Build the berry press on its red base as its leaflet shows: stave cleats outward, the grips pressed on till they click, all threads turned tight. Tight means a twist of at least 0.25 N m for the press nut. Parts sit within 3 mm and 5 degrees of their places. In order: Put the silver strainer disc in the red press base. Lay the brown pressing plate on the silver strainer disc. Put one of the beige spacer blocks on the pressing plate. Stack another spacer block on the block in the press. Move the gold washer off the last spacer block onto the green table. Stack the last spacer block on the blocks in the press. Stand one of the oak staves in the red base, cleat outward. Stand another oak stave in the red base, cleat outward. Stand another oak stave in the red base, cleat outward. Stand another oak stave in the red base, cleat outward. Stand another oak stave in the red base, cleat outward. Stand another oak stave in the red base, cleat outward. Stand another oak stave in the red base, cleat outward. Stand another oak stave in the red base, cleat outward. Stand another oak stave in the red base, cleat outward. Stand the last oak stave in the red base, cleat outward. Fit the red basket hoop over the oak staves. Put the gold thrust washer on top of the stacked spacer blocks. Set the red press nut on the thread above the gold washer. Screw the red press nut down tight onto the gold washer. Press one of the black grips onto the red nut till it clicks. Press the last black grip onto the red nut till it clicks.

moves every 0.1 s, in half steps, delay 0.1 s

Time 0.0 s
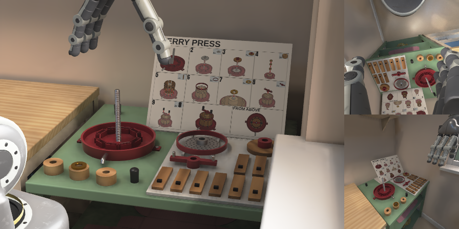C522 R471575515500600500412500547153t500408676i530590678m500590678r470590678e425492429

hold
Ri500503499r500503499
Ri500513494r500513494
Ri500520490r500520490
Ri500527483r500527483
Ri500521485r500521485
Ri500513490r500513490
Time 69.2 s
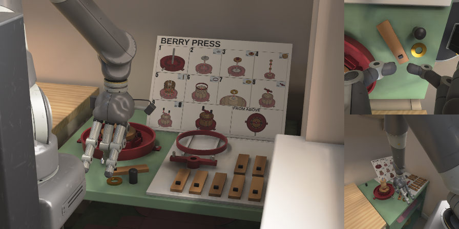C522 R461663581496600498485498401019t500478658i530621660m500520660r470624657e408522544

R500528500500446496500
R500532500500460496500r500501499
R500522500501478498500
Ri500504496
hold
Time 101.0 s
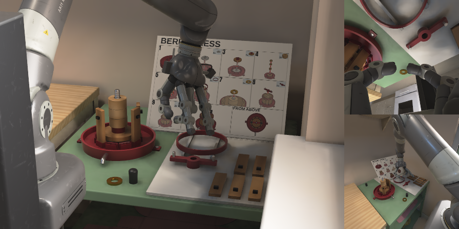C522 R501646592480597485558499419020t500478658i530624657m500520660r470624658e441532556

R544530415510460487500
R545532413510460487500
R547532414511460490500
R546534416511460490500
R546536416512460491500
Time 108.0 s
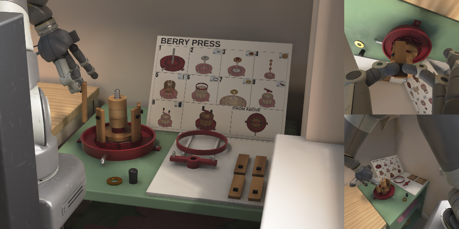C522 R436635625543590497498504600005t500483658i530595676m500511661r470608670e409521543

R535544504503498499500
R529538501
R516522500
R505506499
R501500498
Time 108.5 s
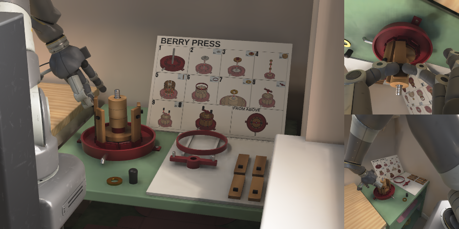C522 R442644626544590498496504600005t500483658i530595676m500511661r470608670e410524547

hold
hold
R501500498503498499500
R499500497507496500500
R498498499510496499500
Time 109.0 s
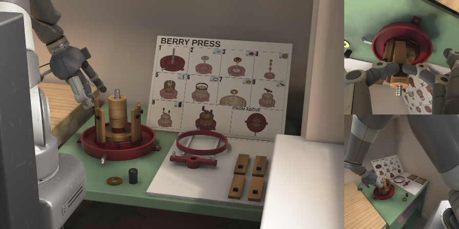C522 R442644625544590501495501600005t500483658i530595676m500511661r470608670e410523545

R498498499508496498500
R500500500505496499500
R501500498
hold
hold
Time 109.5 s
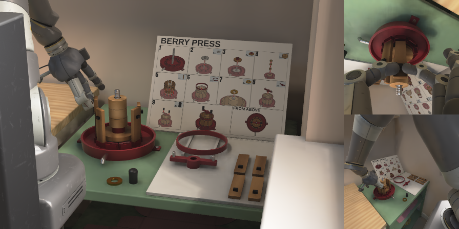C522 R442644625545589507493496600005t500483658i530595676m500511661r470608670e410521543

R500504500
R500506500
R500510500500502500500
R500514500
R502516501
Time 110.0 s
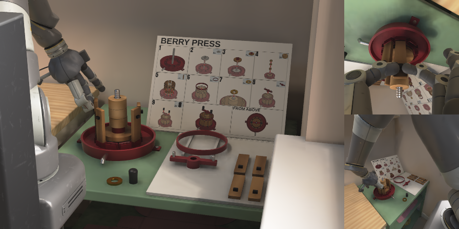C522 R442646625545589506493497600005t500483658i530595676m500511661r470608670e410522544

R500516500
R500514500
R500510500
R501506498
hold
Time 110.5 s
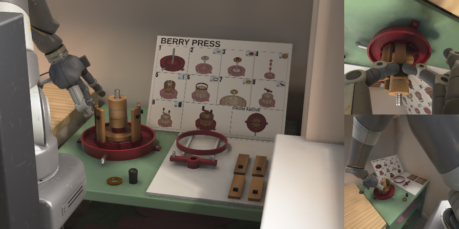C522 R442649625545589506493496600005t500483658i530595676m500511661r470608670e409524546

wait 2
R500500500t500502499m500495498
Rt500500501m500499500
Rt500498500m500502500
R500496500t500497500m500503500
R494486499t500495500i500504498m500507500r500502499
R489472498t500495500i500515492m500508500r500508494
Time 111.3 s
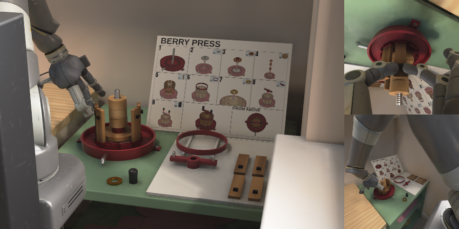C522 R442648625545589506493496600011t500481658i530595676m500514661r470608670e409523545

R489448498499508502500t500497500i500517491r500511492
R500428496500520504500i500516490m500503499r500508494
R529422487499532509500i500514490
R562434474500540512500i500512491r500505496
R583460466500544512500
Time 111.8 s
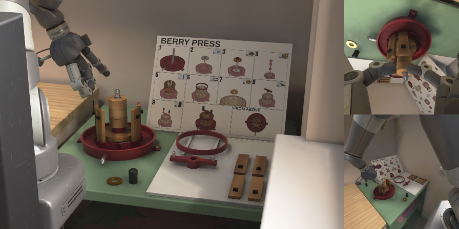C522 R447631622540592497515496599019t500478658i530620661m500520660r470616664e414518538

R594484461501546510500i500505496r500505496
R596504460503544511500r500505495
R596514460503544511500r500505495
R596522457504544509500
R593528458507544509500
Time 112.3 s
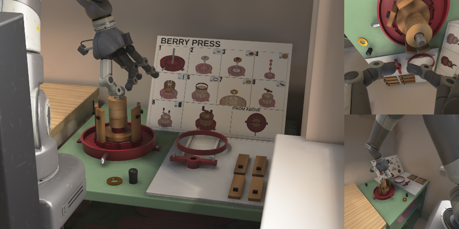C522 R473632611526595485555497583019t500477658i530625657m500520660r470620661e425518540

R593530458507544509500
R594532461508544507500
R591536461509544508500
R590536458510544506500
R590538458510542506500
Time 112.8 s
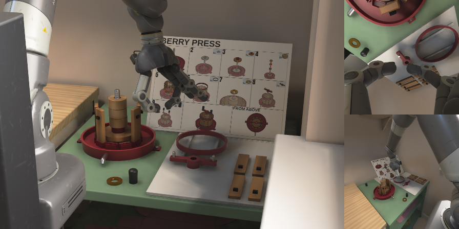C522 R498641600512598484585498553019t500477658i530625657m500520660r470620661e437522544

R587540459511544504500
R589540460512544503500
R587540459512544503500
R587542459511542502500
R587544459512542500500
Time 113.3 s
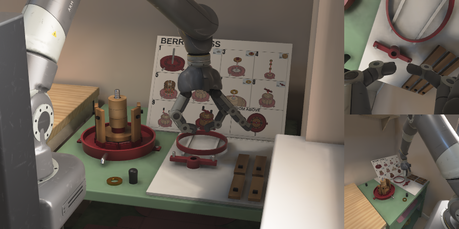C522 R522653589503600491599498513019t500477658i530625657m500520660r470620661e453529547

R587544459512544500500
R585544460512544500500
R569548467511536497500
R550548474509526496500
R526530488
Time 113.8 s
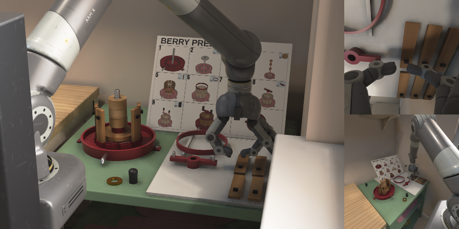C522 R542666579501600499597499477019t500477658i530625657m500520660r470620661e468539548

R508510498501504498500
hold
hold
hold
hold
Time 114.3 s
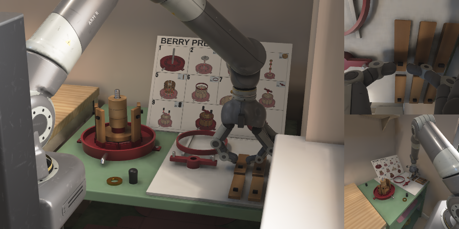C522 R543667579502600500597498475019t500477658i530625657m500520660r470620661e469539549

R498506499t500505499m500495500
R498512496500502500500
R498512496t500505500m500495500
R498508499t500504500m500495500
R500506500t500503500m500495500
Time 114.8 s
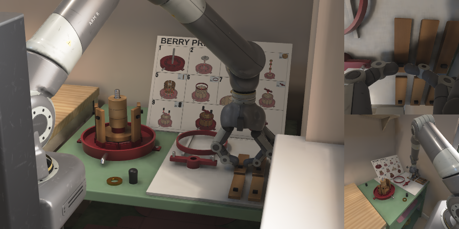C522 R543670578502600500597498474008t500483658i530625657m500514660r470620661e469540549

Rt500504500m500495500
Rt500499500m500499500
R500502500t500501499i500497503m500498499r500503497
Ri500494505m500498498r500500499
Rt500502499i500494505m500497499r500499501
Ri500495504m500497499
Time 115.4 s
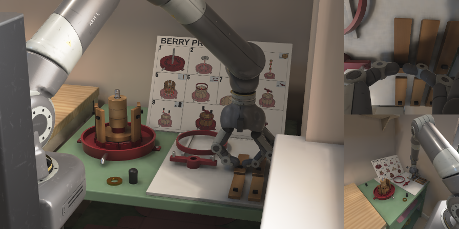C522 R543670579502600500597498474005t500483658i530620661m500512660r470617664e469540549

Ri500495504r500501499
hold
Ri500496503
R500498500r500497502
R500492500
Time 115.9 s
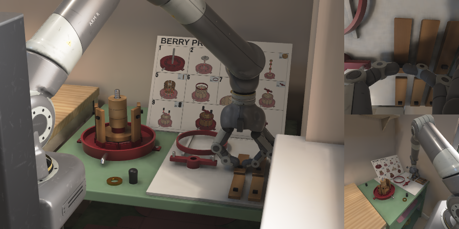C522 R543670579502600500597498474005t500483658i530614666m500512660r470617664e469540549

R500482500i500498501r500496503
R500472500
R500462500
R500456500i500499501r500499501
R500452500
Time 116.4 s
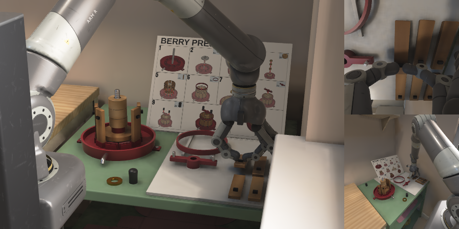C522 R543663578502600500597498474005t500483658i530612667m500511660r470613667e467536547

R499452502
R500458500r500502498
R500462500
R500470500i500500499r500501499
R500474500r500497502
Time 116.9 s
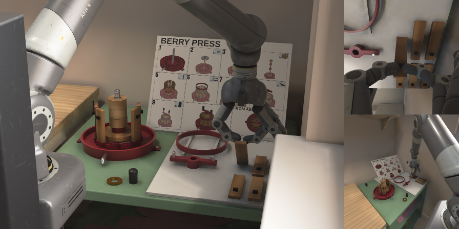C522 R543651579502600500597498474005t500483658i530611668m500511660r470614666e463532544

R498478499
R500482500
R500490500
hold
hold
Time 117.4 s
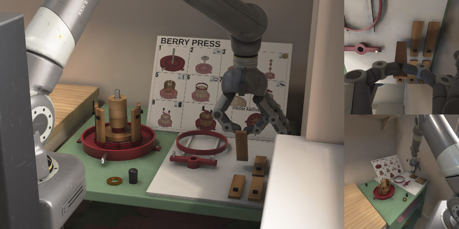C522 R543647578502600500597498474005t500483658i530611667m500511660r470611668e462530543

R476462509497490501500t500503499i500500501m500496498
R452424518493480503500t500505497i500496503m500493496r500496502
R436410525492476502500i500492505m500492496r500494504
R431420529490476501500i500492505r500492505
R427430533490476501500t500505497i500492505r500492505
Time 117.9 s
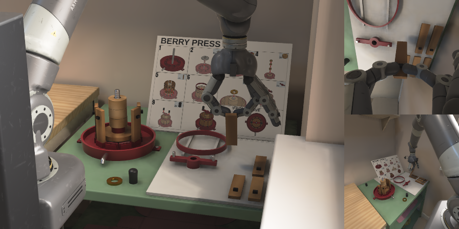C522 R532632582501600496599498488005t500484658i530606671m500511660r470606671e452523538

R422434537490476501500i500493504
R418438539489476503500
R416444543489476503500
R414450546490476501500i500498501r500499500
R411454547489476498500
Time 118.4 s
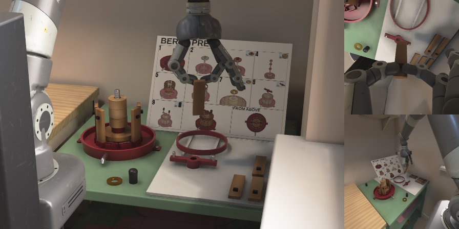C522 R511615593503599488599498511005t500484658i530598675m500511660r470600675e440517534

R410460549489476498500i500498501r500498501
R409466550491476499500r500497501
R410470553491476499500
R408474552489476498500
R407480554489476498500i500499500r500499500
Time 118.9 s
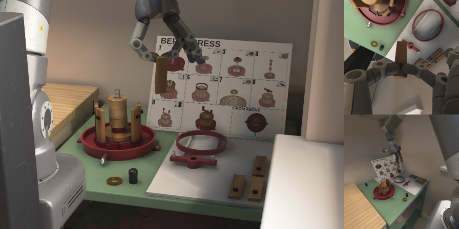C522 R486604606509598481594498534005t500484658i530596676m500511660r470596676e431516536

R409484555492476498500
R409490555492476498500
R408496557492476498500
R409504558493476496500
R409512558493476496500
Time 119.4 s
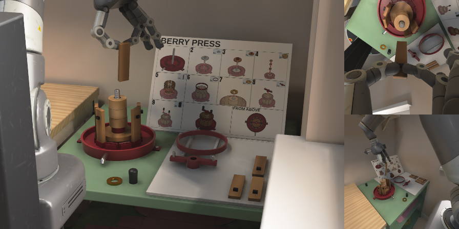C522 R461601621517596476584498555005t500484658i530595676m500511660r470595676e422521544

R412524557493476496500
R418538558494476494500
R430556554494478494500
R444572546494478494500
R471588534494476494500
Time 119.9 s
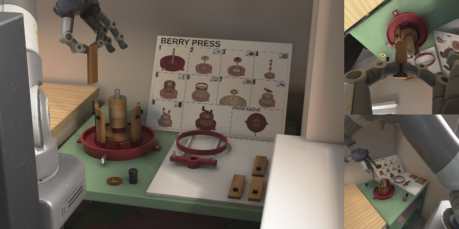C522 R439612636528593475570498572005t500484658i530595676m500511660r470595676e413533558

R493592519496476495500
R512584507498480496500
R523570497499484495500
R529558490500490496500
R531550484501494498500
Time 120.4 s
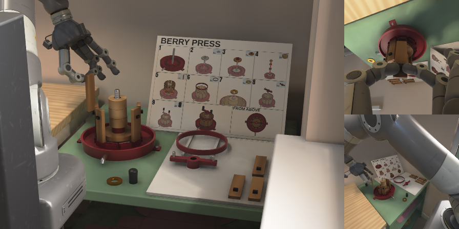C522 R439634640537590477555499584005t500484658i530595676m500511660r470595676e411539563

R529546483
R525540485
R515524490
hold
hold
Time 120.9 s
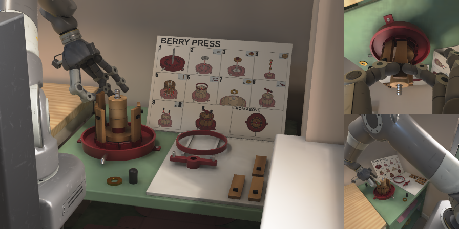C522 R446644636538590478554498584005t500484658i530595676m500511660r470595676e413539563

hold
R499504502497500501500
R499508502495502501500
R499512502
R500514500
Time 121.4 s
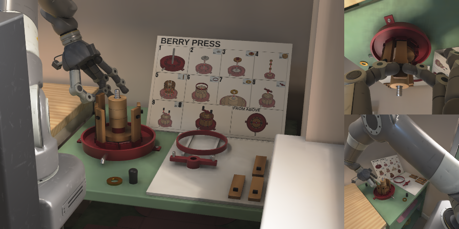C522 R445645637537589475554501584005t500484658i530595676m500511660r470595676e413541565

R501514498
R500516500
R500514500
R500510500
hold
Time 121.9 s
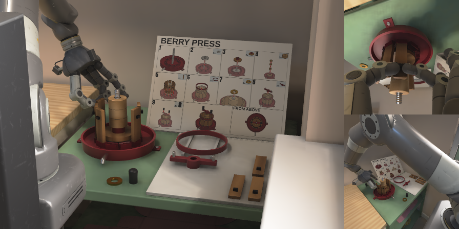C522 R445649636537589475554501584005t500484658i530595676m500511660r470595676e413542566

R500502500
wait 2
R501500498t500503499m500496498
Rt500499500m500499500
R500498500t500498500m500502500
R499496502t500497500m500503500
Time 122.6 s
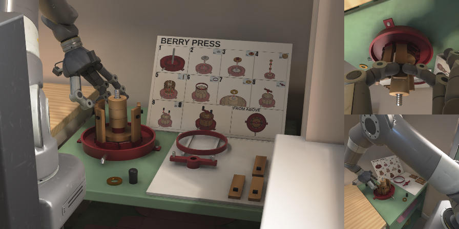C522 R445649636537589475554501584005t500483658i530595676m500511660r470595676e413542566

R495488504t500494500i500507497m500508500r500507497
R491474507i500517491m500507500r500516491
R492446505502492501500t500497500i500520488r500517490
R501424498502482504500i500518487r500516490
R528422480503472507500i500512491m500501500r500512492
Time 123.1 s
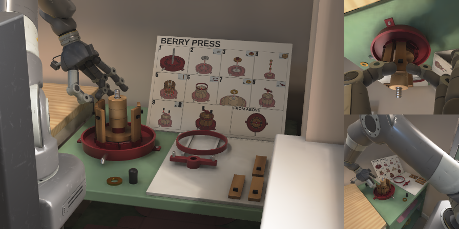C522 R444641638538590478550500586018t500478658i530613666m500519660r470611667e413537561

R559436463502464508500i500508493r500510492
R580460452504460509500i500504496r500507494
R589482449504460509500i500502498r500505496
R590500447501460510500i500505496
R592510448501460510500i500505496
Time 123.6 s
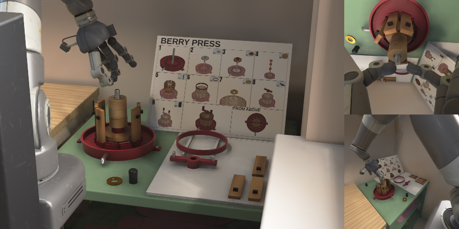C522 R462629627535593494517500599019t500478658i530620661m500520660r470625657e425520542

R592516448501460510500
R590520447501460510500
R589526449501460510500i500501499
R591528450499460509500
R590528451498460511500
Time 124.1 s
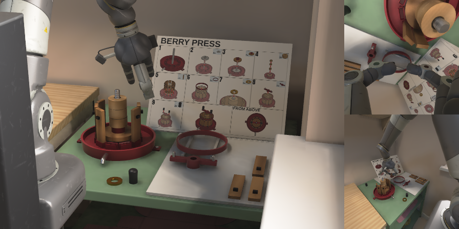C522 R487635613526596506477500597019t500478658i530623658m500520660r470625657e438515531

R588530450497460510500
R589534449497460510500
R588536450497460510500
R587538452495460509500
R586538454495460509500
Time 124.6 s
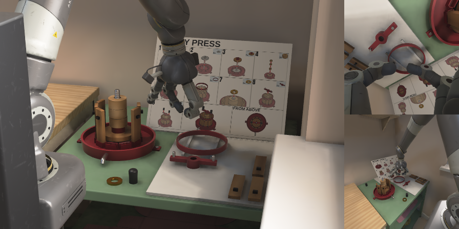C522 R512644599514599511442499582019t500478658i530623658m500520660r470625657e456519528

R586538454495460509500
R587538452494460506500
R587540452492458505500
R586540454492458505500
R585540455492460505500
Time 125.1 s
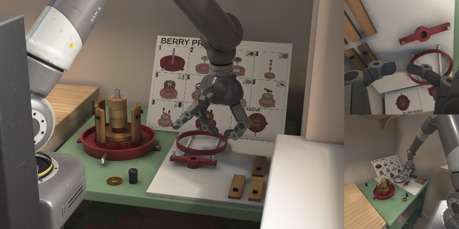C522 R535655587503600507415499553019t500478658i530623658m500520660r470625657e478530526

R582542456492462505500
R569546462493468503500
R551548470495476501500
R527530486496486500500
hold
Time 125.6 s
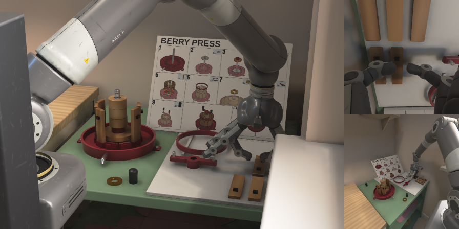C522 R554667576497600501403497525019t500478658i530623658m500520660r470625657e492543525

R500498500
hold
Rt500505500m500496500
R498506499m500495500
R496510495501502498500t500505500m500495500
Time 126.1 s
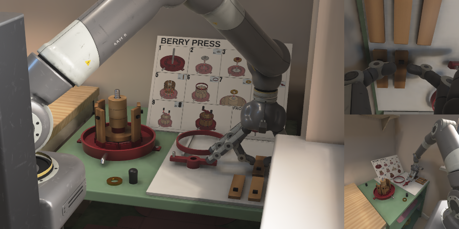C522 R554667576498600500403498525015t500480658i530623658m500518660r470625657e492543525

R499512495t500504500m500495500
R499508497500500500500t500504500m500495500
R500506500t500504500m500495500
Rt500504500m500495500
Rt500500498i500501499m500497498r500499501
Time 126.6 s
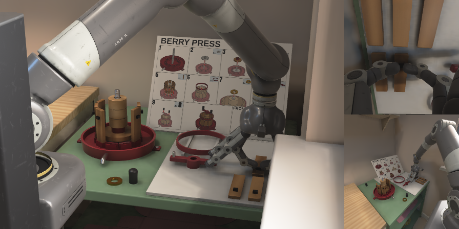C522 R554670575498600501403498525005t500485659i530623658m500512661r470625657e492543525

Rt500500498i500499501r500497502
Ri500498502r500496503
Ri500497502m500498499r500496503
R500502500r500494505
hold
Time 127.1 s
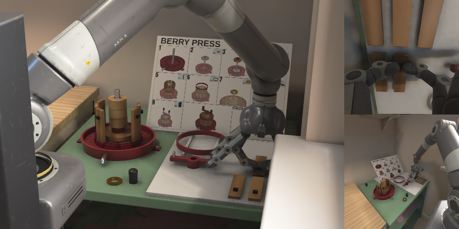C522 R554670576498600501403498525005t500484658i530620661m500512660r470620661e492543525

Ri500496503r500496503
hold
R500498500
R500492500
R500482500
